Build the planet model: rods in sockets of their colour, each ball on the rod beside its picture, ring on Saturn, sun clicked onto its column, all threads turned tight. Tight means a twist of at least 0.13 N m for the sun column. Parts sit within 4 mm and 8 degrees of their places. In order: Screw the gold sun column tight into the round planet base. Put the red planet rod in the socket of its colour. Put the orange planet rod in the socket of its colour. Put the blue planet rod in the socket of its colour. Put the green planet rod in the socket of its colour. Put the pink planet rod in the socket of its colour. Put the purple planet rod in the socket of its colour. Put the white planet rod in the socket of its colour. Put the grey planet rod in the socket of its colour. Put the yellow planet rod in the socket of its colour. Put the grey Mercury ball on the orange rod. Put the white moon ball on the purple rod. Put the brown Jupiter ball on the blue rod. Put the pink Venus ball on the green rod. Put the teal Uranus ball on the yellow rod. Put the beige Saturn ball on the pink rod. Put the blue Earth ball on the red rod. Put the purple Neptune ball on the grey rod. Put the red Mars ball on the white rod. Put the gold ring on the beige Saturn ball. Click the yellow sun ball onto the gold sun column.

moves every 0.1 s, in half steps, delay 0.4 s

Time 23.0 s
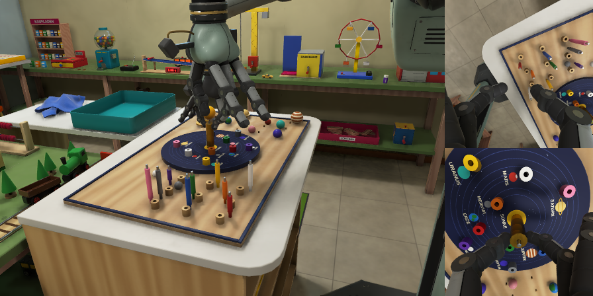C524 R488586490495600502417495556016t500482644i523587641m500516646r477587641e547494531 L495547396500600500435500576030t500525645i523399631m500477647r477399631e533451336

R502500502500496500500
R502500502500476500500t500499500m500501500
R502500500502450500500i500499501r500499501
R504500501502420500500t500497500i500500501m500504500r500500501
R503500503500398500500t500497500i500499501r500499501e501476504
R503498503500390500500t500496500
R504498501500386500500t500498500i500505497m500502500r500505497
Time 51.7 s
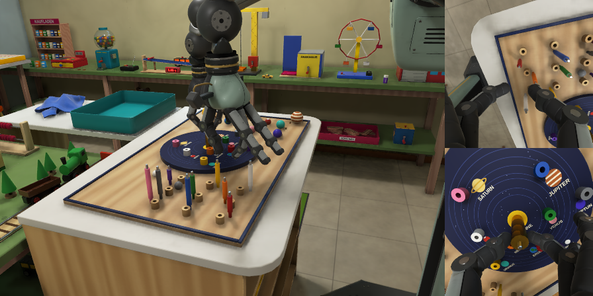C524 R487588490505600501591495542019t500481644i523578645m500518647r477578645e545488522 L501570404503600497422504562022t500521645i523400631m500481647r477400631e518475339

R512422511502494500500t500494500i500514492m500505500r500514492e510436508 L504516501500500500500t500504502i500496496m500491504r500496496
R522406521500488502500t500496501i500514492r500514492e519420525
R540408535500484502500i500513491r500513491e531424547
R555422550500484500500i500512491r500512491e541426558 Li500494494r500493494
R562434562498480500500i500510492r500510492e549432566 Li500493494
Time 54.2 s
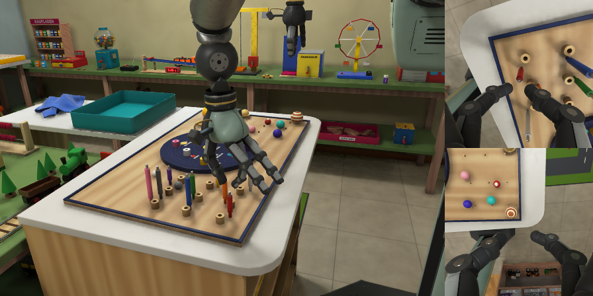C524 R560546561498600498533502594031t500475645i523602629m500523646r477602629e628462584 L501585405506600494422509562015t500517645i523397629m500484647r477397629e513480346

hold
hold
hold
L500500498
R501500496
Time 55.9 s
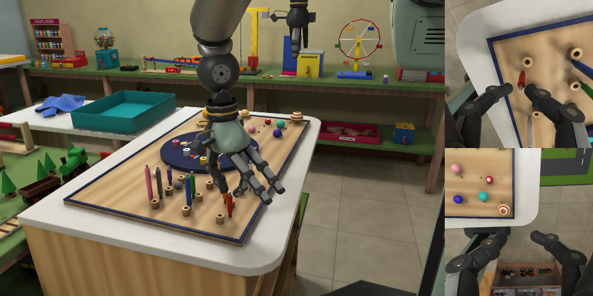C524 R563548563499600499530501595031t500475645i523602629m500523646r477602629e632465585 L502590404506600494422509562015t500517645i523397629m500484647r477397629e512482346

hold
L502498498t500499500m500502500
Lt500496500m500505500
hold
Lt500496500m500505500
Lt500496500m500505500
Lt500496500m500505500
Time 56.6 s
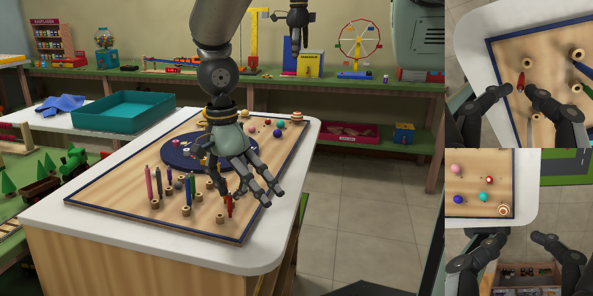C524 R563548563499600499530501595031t500475645i523602629m500523646r477602629e632465585 L502592404507600494422509562015t500517645i523397629m500484647r477397629e512483347

Lt500496500m500505500
Lt500499499m500503498
Lt500496498i500503503m500508496r500504503
Lt500495497i500506505m500510495r500506505
L502494500i500506505r500506505
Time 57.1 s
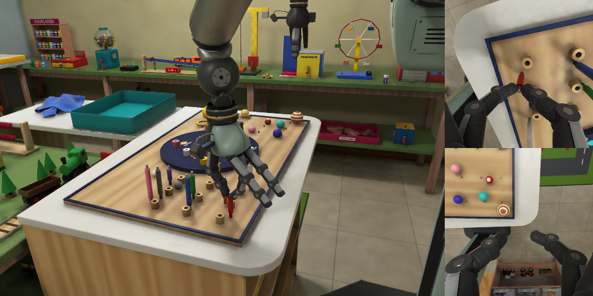C524 R563548563499600499530501595031t500475645i523602629m500523646r477602629e632465585 L502591404507600494422509562004t500512645i523397629m500490647r477397629e512483346

L502470500t500494497i500506505r500506505
L501444504t500494498i500506505r500506505
L504420521i500506505r500507505
L503410544i500507505r500507504
L504422568r500507504
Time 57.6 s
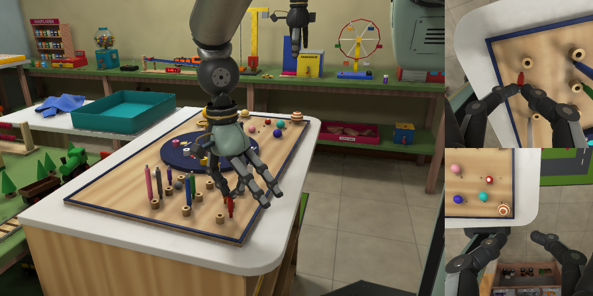C524 R563548563499600499530501595031t500475645i523602629m500523646r477602629e632465585 L502591404507600494422509562001t500511644i523402633m500492646r477402633e512483346

L504444589r500507504e468448585
L503464603i500502501r500507504e465446605
L504480607i500502501r500507504e468464612
L506494608i500503501
L506504608i500504502r500504502
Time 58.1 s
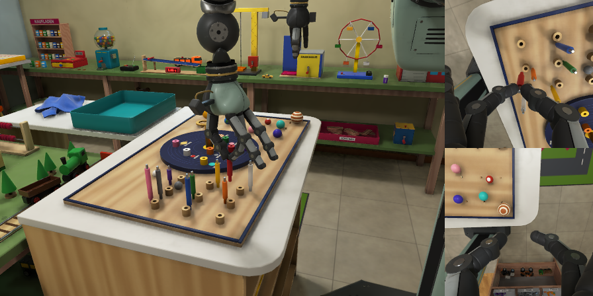C524 R563548563499600500530501595031t500475645i523602629m500523646r477602629e632465585 L502573410506600494422508562001t500511644i523409639m500492646r477411639e511474350

L506508608i500504502
L504510607i500506503
L504514607e497510612
L504516605
L504518597i500503501r500501500
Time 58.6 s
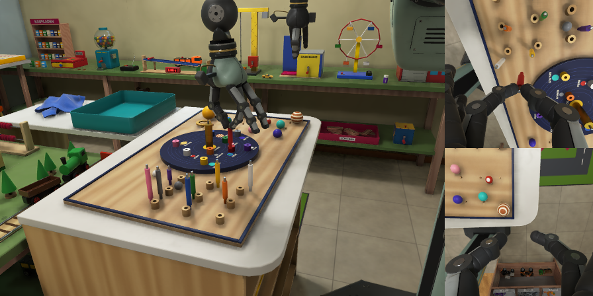C524 R563548563499600499530501595031t500475645i523602629m500523646r477602629e632465585 L503567442506600493422509562001t500511645i523414641m500492646r477420644e503467379

L504520585
L503524562
R501496496500498500500 L502524537
L501518515
L500512500
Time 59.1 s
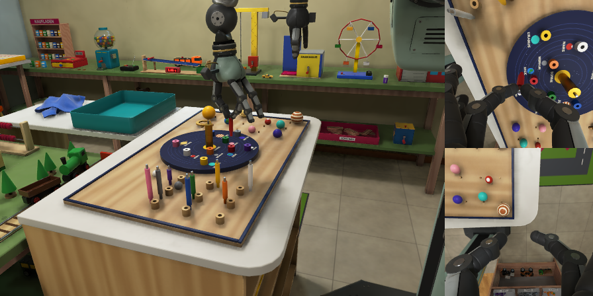C524 R563548564499600499530501595031t500475645i523602629m500523646r477602629e632465585 L504572472507600493422509562001t500511645i523420644m500492646r477422645e502470409

L501506496
L500502498
hold
hold
hold
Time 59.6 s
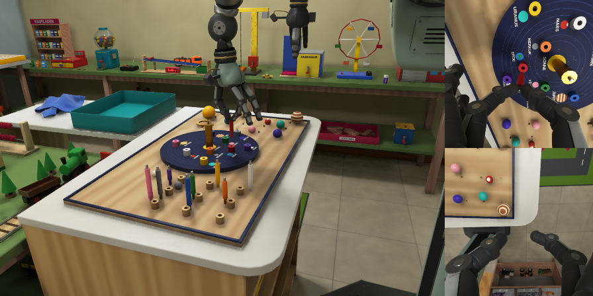C524 R563548563499600499529501596031t500475645i523602629m500523646r477602629e632465585 L504577482507600494422509562001t500511645i523422645m500492646r477422645e503475419

hold
hold
hold
L501498494
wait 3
L500514498
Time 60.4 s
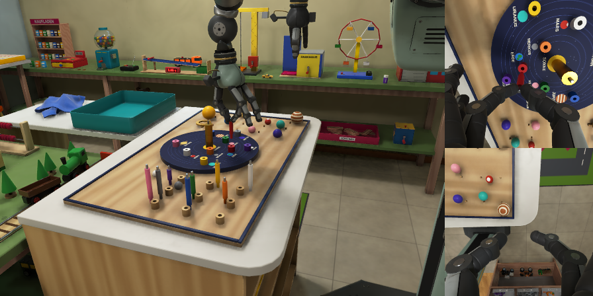C524 R563548563499600499529501596031t500475645i523602629m500523646r477602629e632465585 L504578482507600494422509562001t500511645i523422645m500492646r477422645e503475419

L500528498
L502528498
L502518498
L503510497
L503506497
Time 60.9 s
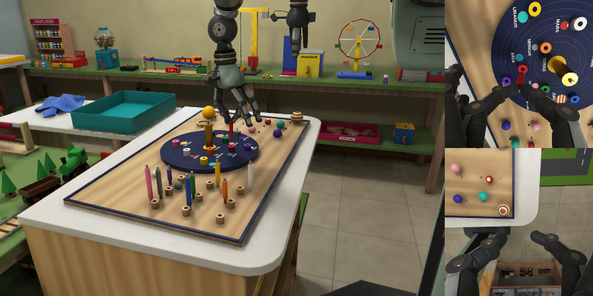C524 R563548563499600499529501596031t500475645i523602629m500523646r477602629e632465585 L504579481507600494422509562001t500511645i523422645m500492646r477422645e503476419

L501508496
L501510496
L501508496
hold
hold
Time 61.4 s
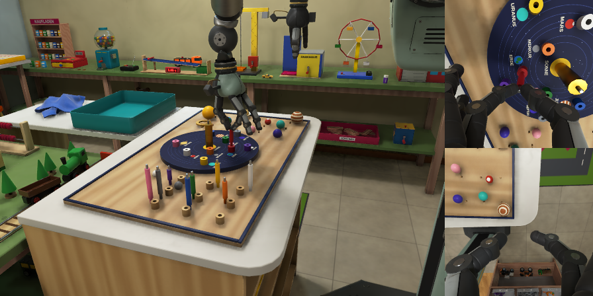C524 R563548563499600499529501596031t500475645i523602629m500523646r477602629e632465585 L504584482507600494422509562001t500511645i523422645m500492646r477422645e503479420

hold
L502504498t500492497m500511496
L502510498498500498500m500512495
L500514498
L501514496
L503514497
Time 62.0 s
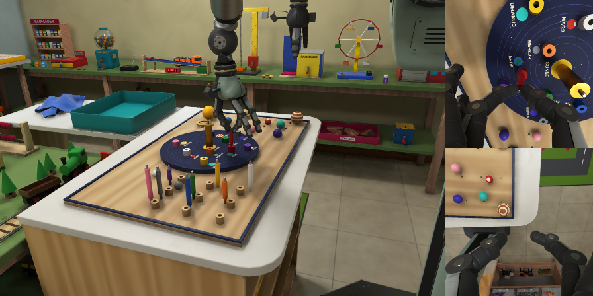C524 R563548563499600499529501596031t500475645i523602629m500523646r477602629e632465585 L504585481507600494422509562001t500511644i523422645m500492646r477422645e503480420

L503518497
L503522495
L503526495t500496499i500498499m500508497r500498499
L503526495i500495498r500495497
Lt500497499i500493497r500493496
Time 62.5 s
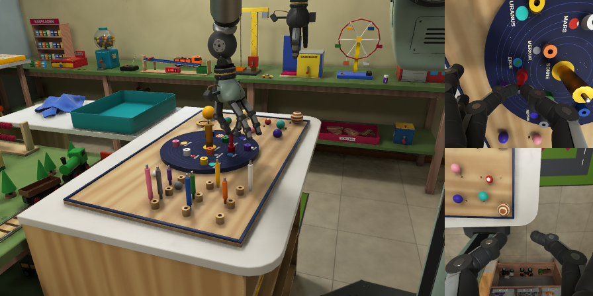C524 R563548563499600499529501596031t500475645i523602629m500523646r477602629e632465585 L504588482507600493422510561000t500510644i523422645m500492646r477422645e503481421

Li500493497r500493496
hold
L505522495m500507499r500497499
L505510495t500499500i500501501m500502500r500501501
L503500497t500500501i500503501m500499500r500503502
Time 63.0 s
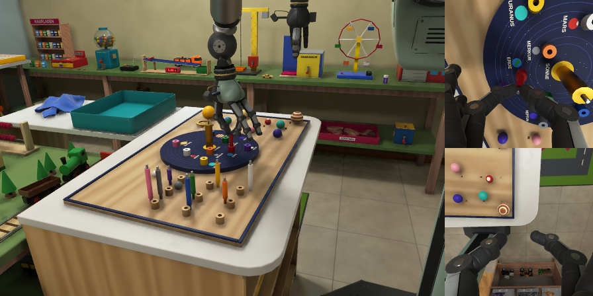C524 R563548563499600499529501596031t500475645i523602629m500523646r477602629e632465585 L504588482507600494422510562000t500509644i523418643m500491645r477419643e503482421

L503498497t500501500
Lt500501500i500502501m500499500
L503498497t500502500r500501500
L503494497t500504500m500498500
L503484497t500504500
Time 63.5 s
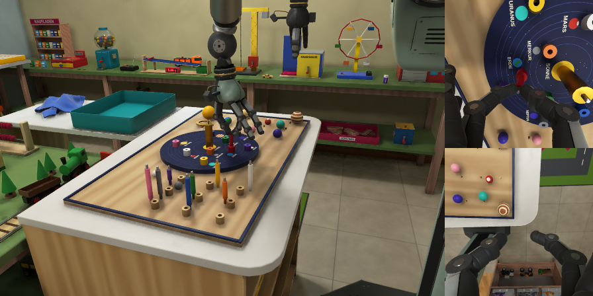C524 R562548564499600499529501596031t500475645i523602629m500523646r477602629e632465585 L504588482508599493422510562002t500510644i523414642m500491646r477415641e503482421

L502474492e502478498
L498466463t500502500i500494496m500498500r500493497
L495464427t500502501i500489493m500498501r500490494
L495474407t500502501i500485490m500497501r500488493
L495486401t500502501i500488491r500488491
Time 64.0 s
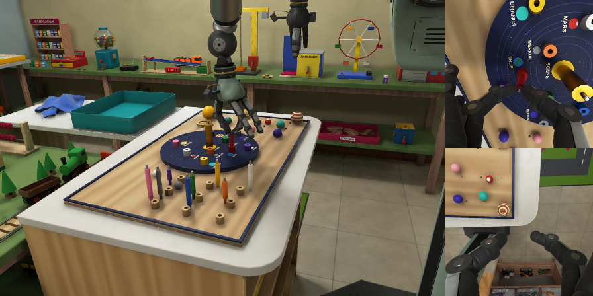C524 R563548563499600499529501596031t500475645i523602629m500523646r477602629e632465585 L504587482508599493422510562006t500513644i523416643m500489646r477417642e503481420

L493492398i500492493r500491493
L495496401i500495496r500493494
L495498401
L495500401t500501500i500498498r500497498e509492412
L495502401500500500500e514494415
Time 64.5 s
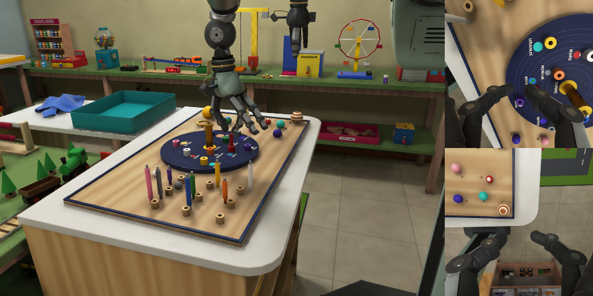C524 R563548563499600499529501596031t500475645i523602629m500523646r477602629e632465585 L503579466507600493422510562012t500516644i523404635m500486646r477407636e500474402

L494504403e517500412
L494508405500500500500e520508414
L496512415e521508431
L498518440
L500520463
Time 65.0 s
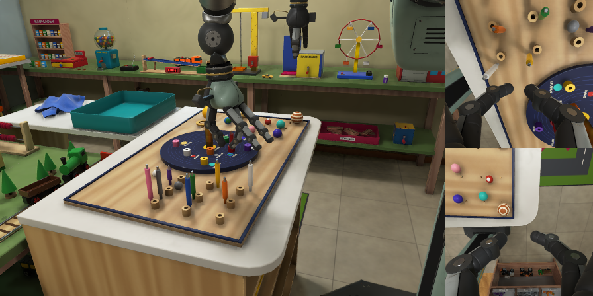C524 R563548563499600499529501596031t500475645i523602629m500523646r477602629e632465585 L500579437507600494422510562014t500517645i523398630m500485646r477397629e502472377

L499512484
hold
hold
L502500498
hold
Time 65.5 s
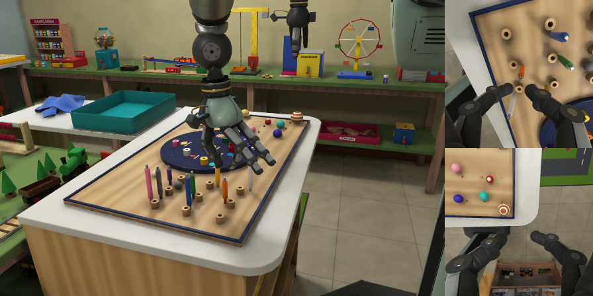C524 R563548563499600499529501596031t500475645i523602629m500523646r477602629e632465585 L499583418507600494422509562015t500517645i523398629m500485646r477397629e506475360

L502510498
L502518500502500502500
L502524500
L502524500e495524505
L500520498e495526503
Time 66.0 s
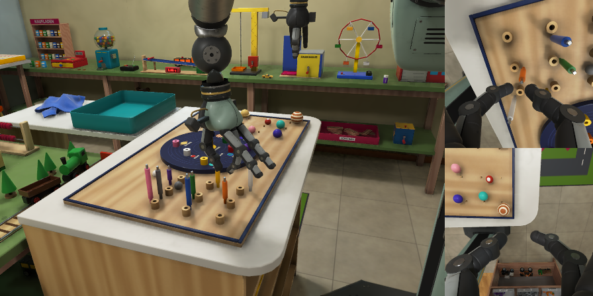C524 R563548563499600499529501596031t500475645i523602629m500523646r477602629e632465585 L499584417507600494422510562015t500517645i523398629m500485646r477397629e506475359

L500510498e498520500
L502504498e498512500
hold
hold
hold
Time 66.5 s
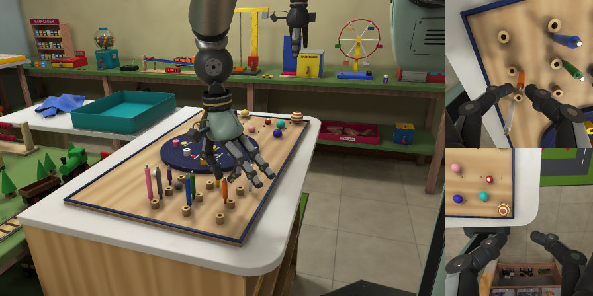C524 R563548563499600499529501596031t500475645i523602629m500523646r477602629e632465585 L499590418506600494422509562015t500517645i523398629m500485646r477397629e505480360

hold
hold
hold
L502498500
hold
hold
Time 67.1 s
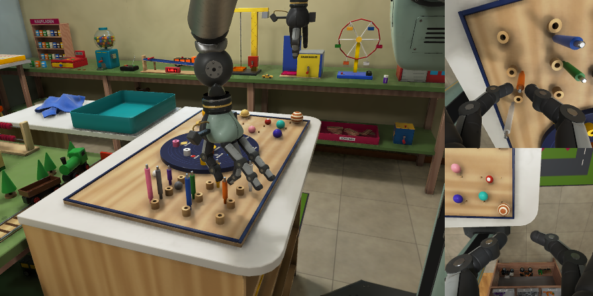C524 R563548563499600499529501596031t500475645i523602629m500523646r477602629e632465585 L499590418506600494422509562015t500517645i523398629m500485646r477397629e505481359

hold
Lt500497500m500503500
Lt500496500m500505500
Lt500496500
Lt500496500m500505500
Lt500496500m500505500
Lt500496500m500505500
Lt500500501m500501500
Lt500498499i500501501m500505498r500501501
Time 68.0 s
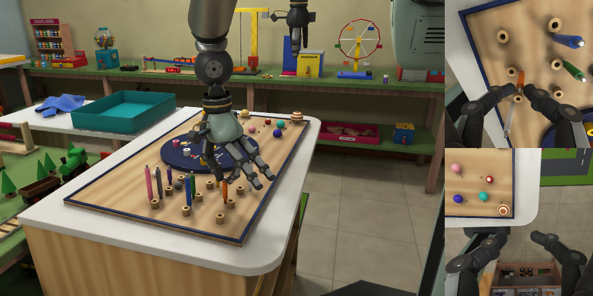C524 R563548563499600499529501596031t500475645i523602629m500523646r477602629e632465585 L499590418506600494422509562008t500514645i523398629m500488647r477397629e505481359

Lt500494497i500504503m500510495r500504504
Li500506505r500508506
L500484498t500493497i500506505m500510496r500508506
L500458500i500506505r500506505
L500432508500498500500i500506505r500507504
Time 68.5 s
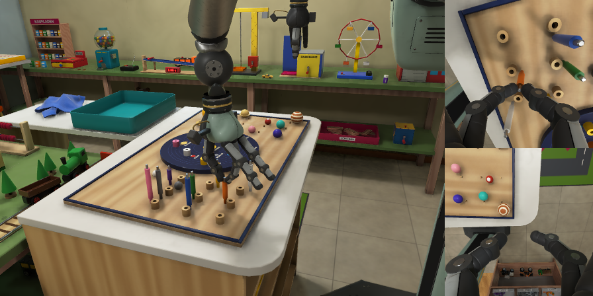C524 R563548563499600499529501596031t500475645i523602629m500523646r477602629e632465585 L499590418506600494422509562003t500512645i523398629m500492647r477398630e505481359

L499412524i500507504r500507504
L494414546500496498500i500507504r500507504
L489428571500496500500i500507504r500507504e487458561
L487452589498496500500i500507504r500507504e481460590
L485474599498494500500r500507504e482462605
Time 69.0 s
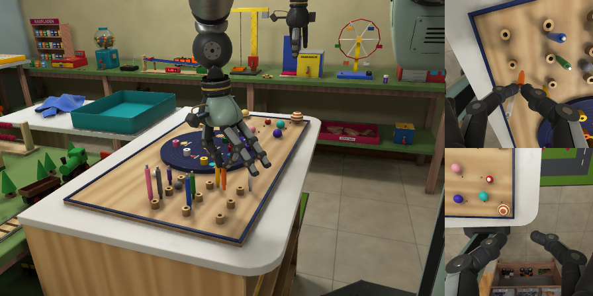C524 R562548563499600499529501596031t500475645i523602629m500523646r477602629e632465585 L499582419506600495422508561001t500511644i523406636m500493646r477407637e506478358

L482492603500494500500i500506503r500507503e485476609
L482504603502494500500i500505503e488496606
L485512601502494500500
L485516601502494500500i500504502
L483518597502494500500
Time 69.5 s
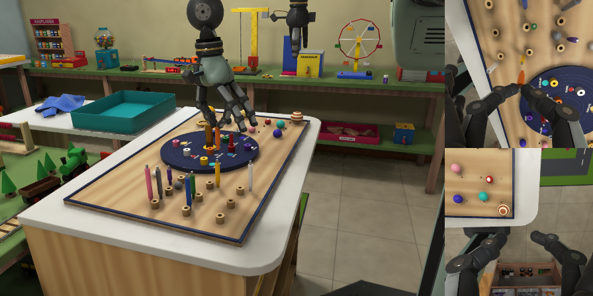C524 R562548563499600499529501596031t500475645i523602629m500523646r477602629e632465585 L495566441507600494419509557001t500511644i523417642m500493646r477419643e503466376

L485522589
L489524571502496502500
L494526546
L497522522
L499516506
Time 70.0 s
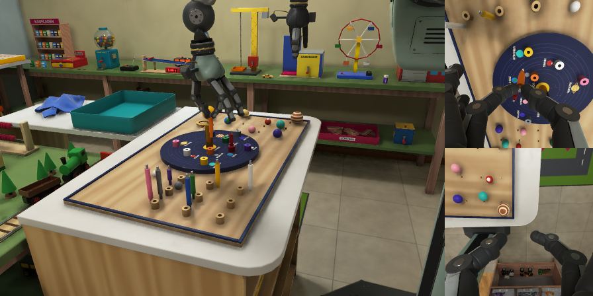C524 R563548563499600499529501596031t500475645i523602629m500523646r477602629e632465585 L490570469508600495416509553001t500511644i523422645m500493646r477423645e502469404

L500510498
L501504496
hold
hold
hold
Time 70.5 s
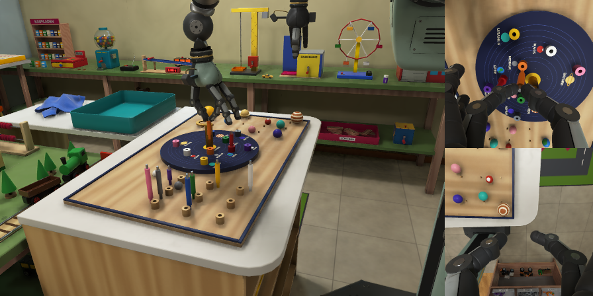C524 R563548563499600499529501596031t500475645i523602629m500523646r477602629e632465585 L489576479507600495415509552001t500511644i523423645m500493646r477423645e503474416

hold
hold
hold
L501498496
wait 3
L501514496498498498500
L501526496
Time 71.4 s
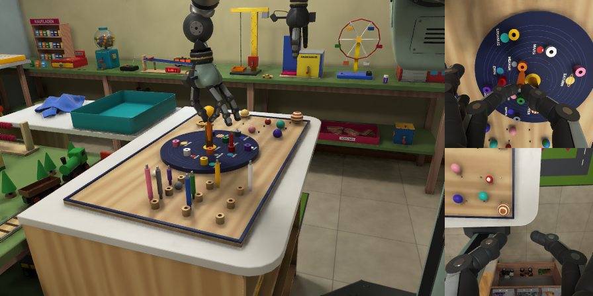C524 R563548563499600499529501596031t500475645i523602629m500523646r477602629e632465585 L489576479507600495415508552001t500511644i523423645m500493646r477423645e503475416

L503526497
L503516497
L501510496
L501508496
L501508496
L502510498
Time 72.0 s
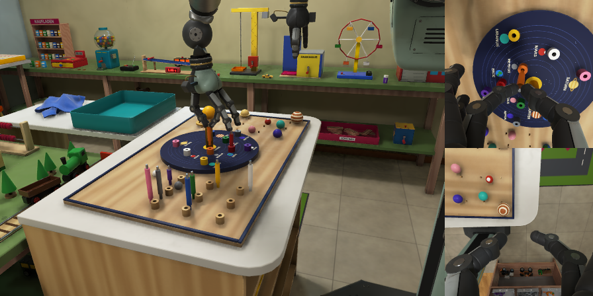C524 R563548564499600499529501596031t500475645i523602629m500523646r477602629e632465585 L489581479508600495414510551001t500511644i523423645m500493646r477423645e502478417

L502506498
hold
hold
L501504496t500492497m500512495
L501510496m500512494
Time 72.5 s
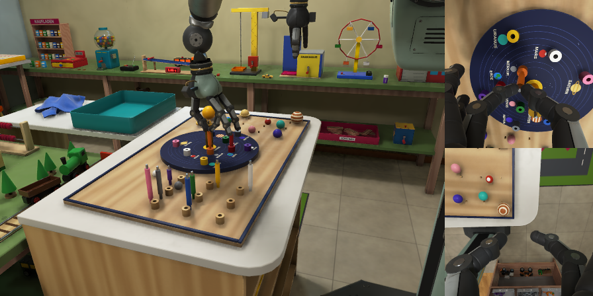C524 R563548563499600499529501596031t500475645i523602629m500523646r477602629e632465585 L489583479508600495414510551001t500511644i523423645m500493646r477423645e502479418

L503514497m500513494
L503514497
L503514497
L503514497
L503518497
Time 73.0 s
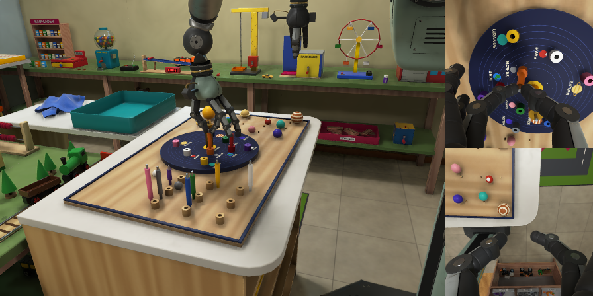C524 R563548563499600499529501596031t500475645i523602629m500523646r477602629e632465585 L489584478508600495414510551001t500511644i523423645m500493646r477423645e502480418

L503522495
L503524495t500494498i500499500m500510496r500499500
Lt500496499i500495498m500508498r500495498
Li500493497r500493497
Li500493496r500492496
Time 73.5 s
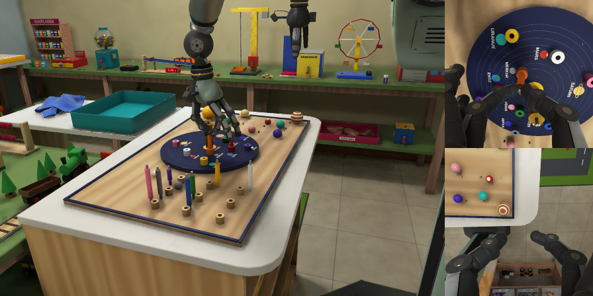C524 R563548563499600499529501596031t500475645i523602629m500523646r477602629e632465585 L489586479508600495414509551000t500511644i523423645m500493646r477423645e502482418

L503520495t500497499i500496498m500506498r500496498
L503510495t500499500i500501501m500502500r500502501
L501500496t500501500i500504502m500500501r500505502
L501498496m500499500
L503498497t500501500
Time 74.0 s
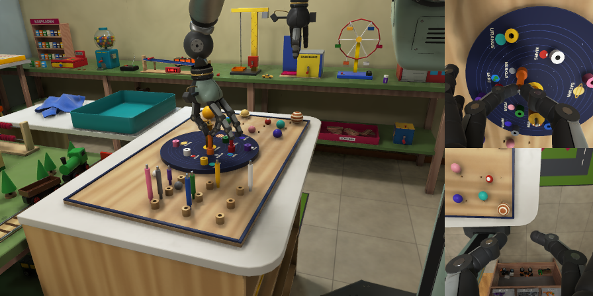C524 R563548563499600499529501596031t500475645i523602629m500523646r477602629e632465585 L489587479508600495414509551000t500510644i523416642m500492645r477416642e502482418

Lt500502500m500499499
R503498497 L503494497t500504500m500497499
L503484497t500505500
L500472492e502478498
L496464460i500489494m500497501r500491495
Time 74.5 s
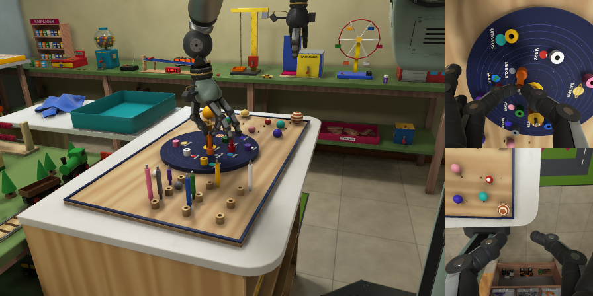C524 R562548564499600499529501596031t500475645i523602629m500523646r477602629e632465585 L489586479508600495414510551004t500512644i523419644m500490646r477420644e502481418

L491460427i500486492m500497501r500487493
L490468404t500501501i500487492r500483490
L487478397i500488491m500498501
L488486395i500491493r500490493
L487490397i500493494r500494495
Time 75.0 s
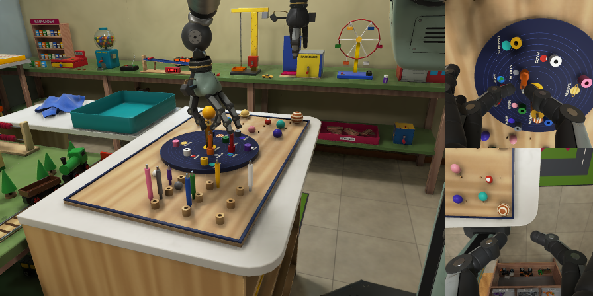C524 R563548564499600499529501596031t500475645i523602629m500523646r477602629e632465585 L488580473508600495414510551012t500516644i523415642m500487645r477417642e502477414

L487492397r500495496e508488416
L487492397i500498498e513486419
L490494396
L488498395
L488502403
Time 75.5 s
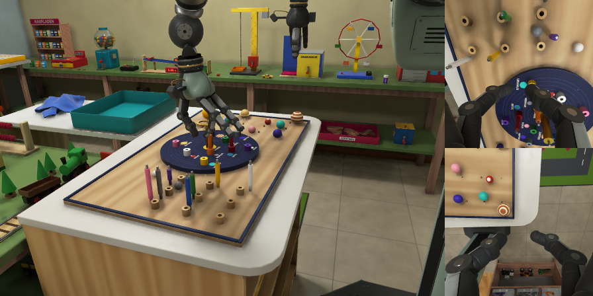C524 R563548563499600499529501596031t500475645i523602629m500523646r477602629e632465585 L484575446508600495414509551015t500517645i523399631m500484647r477399631e500472389

L490508414
L493514435
L497516458
L500512482
hold
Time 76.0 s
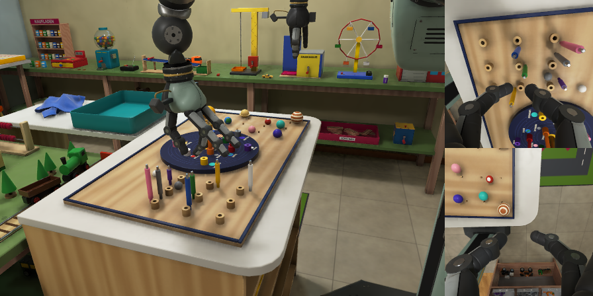C524 R563548563499600499529501596031t500475645i523602629m500523646r477602629e632465585 L481575421508600495414509551015t500517645i523398629m500484647r477397629e505470365

L502498500
hold
hold
hold
hold
